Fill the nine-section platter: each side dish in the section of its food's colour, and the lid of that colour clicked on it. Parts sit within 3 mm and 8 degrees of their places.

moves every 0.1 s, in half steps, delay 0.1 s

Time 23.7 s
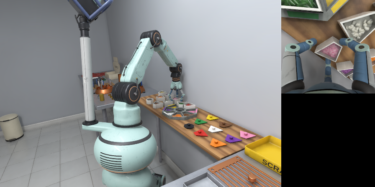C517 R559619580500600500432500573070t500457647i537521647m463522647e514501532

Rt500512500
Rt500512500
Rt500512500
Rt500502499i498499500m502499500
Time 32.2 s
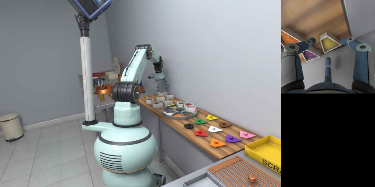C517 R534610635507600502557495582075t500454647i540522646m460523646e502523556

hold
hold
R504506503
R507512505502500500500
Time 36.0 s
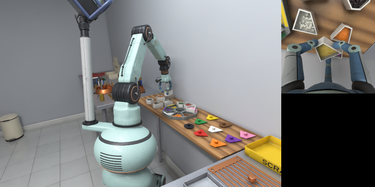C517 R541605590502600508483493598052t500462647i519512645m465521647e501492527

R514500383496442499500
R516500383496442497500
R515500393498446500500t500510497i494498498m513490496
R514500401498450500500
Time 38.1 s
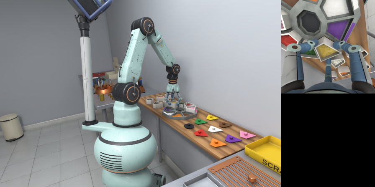C517 R546615548497600506422494562052t500462646i520512645m465522647e503486514

R500510500
hold
hold
hold
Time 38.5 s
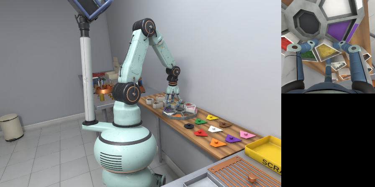C517 R546617548497600506422494562052t500462646i520512645m465522646e504486514

Rt500505499i497499499m506495499
R500498500t500501500i499500500m501500500
Rt500498500i502501500m498501500
Rt500496500i504502500m497502500
Rt500489500i515509500m491504500
Rt500490500i519511501
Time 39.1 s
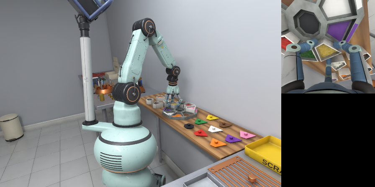C517 R546617548497600506422494562057t500460646i521513645m463523647e504486514

Rt500496500m496501500
Rm502498499
Rm503497500
R500498500t500498500i505502500m499500500
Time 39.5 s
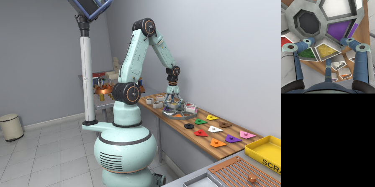C517 R546617548497600506422494562080t500452646i539523646m457525647e504486514

R500492500t500497500
R500482500t500499500i502501500m499500500
R500468500
R500458500
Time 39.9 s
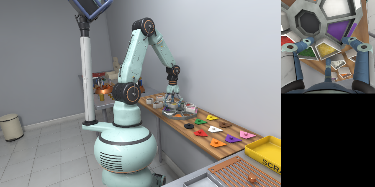C517 R546615548497600506422494562083t500450646i543525646m457525647e503485513

R498468500
R493484505
R471496518498502500500
R447498533496504497500
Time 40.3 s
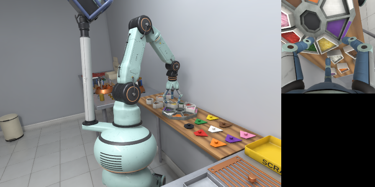C517 R544608549497600506422494562083t500451646i543525646m457524647e498482510

R423500548494506497500
R409500556494508499500
R414500552494508499500
R431502543496506499500
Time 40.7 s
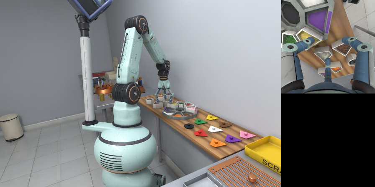C517 R528608559500600502425498566083t500451646i543525646m457524647e492482513

R458510526
R482514512
R495510503500500500500
hold
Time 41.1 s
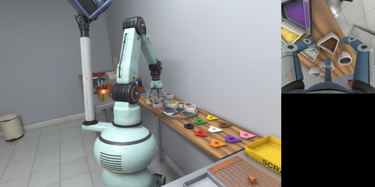C517 R520610564500600500427500568083t500451646i543525646m457524647e491482515

hold
hold
R501506496500502502500
R501516494
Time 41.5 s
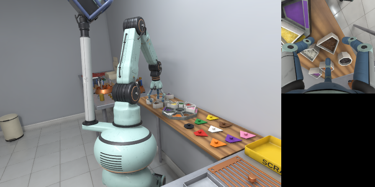C517 R520611564500600500427500568083t500451646i543525646m457524647e491483515

R501530496
R500538500t500501500i499499500m501500500
R500534500t500505500i494497500m506497500
R500520500t500501500i499500500m501500500
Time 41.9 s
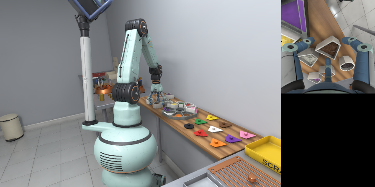C517 R520618563500600500427500568080t500452646i541524647m458524647e494485520

R500508498t500505500i495497500m506497500
R500502500t500499500i501500500m499501500
hold
Rt500506500i495497500m505497500
Rt500512500i490494500m510494500
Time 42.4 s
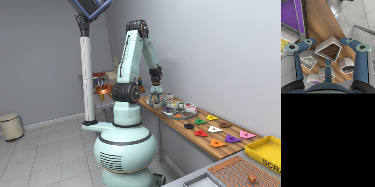C517 R520619563500600500427500569076t500454646i540523647m460523647e494486521

Rt500512500i490494500m510494500
Rt500512500i497498500m503498500
Rt500512500i501502500m499502500
Rt500512500
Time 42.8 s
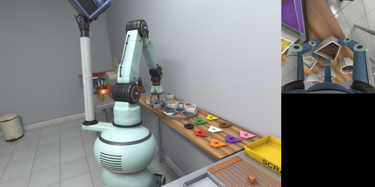C517 R520619563500600500427500569058t500469647i535518647m464519647e494486521

Rt500501500i496500499m504499499
Rt500500499i490495498m510494498
Rt500503497i486492496m514492496
Rt500506497i485492496m516492496
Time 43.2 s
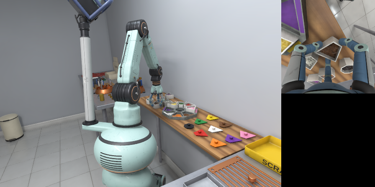C517 R520619563500600500427500569055t500474647i535519647m465519647e494486521

Rm515494496
Ri485495497
hold
hold
